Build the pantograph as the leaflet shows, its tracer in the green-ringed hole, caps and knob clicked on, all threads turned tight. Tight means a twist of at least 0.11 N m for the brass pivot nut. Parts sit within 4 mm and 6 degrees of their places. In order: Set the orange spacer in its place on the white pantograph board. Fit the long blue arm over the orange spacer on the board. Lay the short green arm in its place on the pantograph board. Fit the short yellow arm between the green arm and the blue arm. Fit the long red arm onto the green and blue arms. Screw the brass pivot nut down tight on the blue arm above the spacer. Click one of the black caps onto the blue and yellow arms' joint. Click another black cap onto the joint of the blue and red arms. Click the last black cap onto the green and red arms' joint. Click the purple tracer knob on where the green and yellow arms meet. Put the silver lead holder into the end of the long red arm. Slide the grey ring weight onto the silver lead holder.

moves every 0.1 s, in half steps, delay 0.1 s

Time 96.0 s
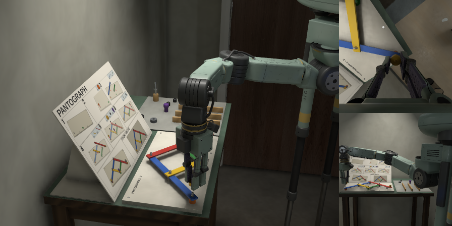C525 R513656483500600501568500426024e547606566

R498510501498500501500
hold
hold
R498502501
R498504501
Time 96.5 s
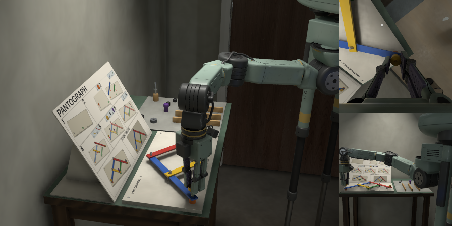C525 R513657483500600500568500426024e546607567

R500506500
R500508500
R500508500
R500508500
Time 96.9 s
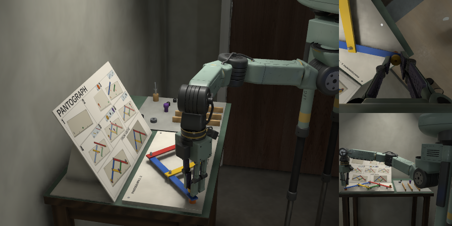C525 R513659483500600500568500426024e546608567

R500508500
R500508500
hold
hold
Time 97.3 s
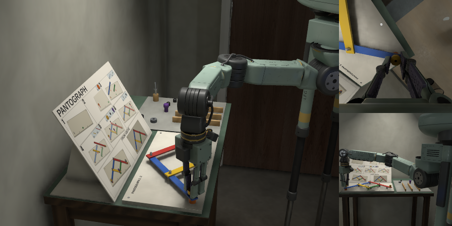C525 R513660483500600500568500426024e546608567

hold
R500500500500544500500
R500500500500590500500
R500500500500610500500
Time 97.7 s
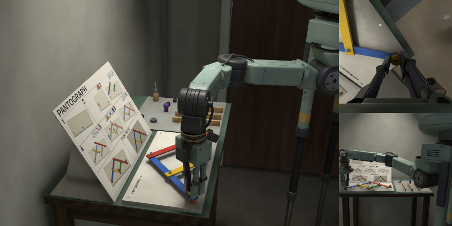C525 R513660483500600500559500419024e546608567

R500500500500614500500
R500500500500612500500
R500500500502614499500
R497500499502614499500
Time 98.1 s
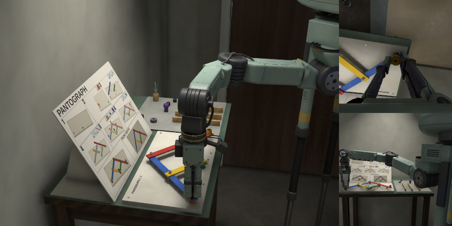C525 R513661483500600500484500401024e546607567

R497500499502612499500
R498500501502614499500
R498500501502612499500
R498500501502614499500
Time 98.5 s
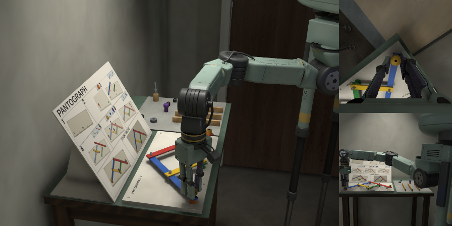C525 R513661483500600500418500443024e546606567

R498500501502612499500
R498500501502612499500
R498500501502614499500
R498500501502614499500
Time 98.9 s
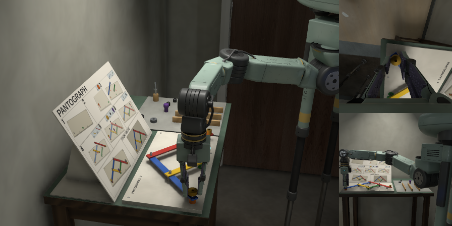C525 R513661483500600500402500520024e547604567

R498500501502612499500
R498500501502612499500
R498500501502614499500
R499500503502612499500
